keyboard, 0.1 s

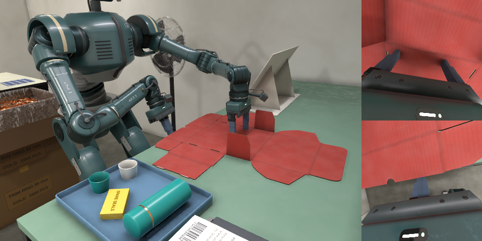R -50 407 932, 39 90 -20, -56 6 -82, 0. L 206 386 889, 6 100 -4, -57 0 -82, 106. Base. Camera 401, -1 35 94, 100 3 0

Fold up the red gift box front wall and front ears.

R> d3 r12 s2 i1
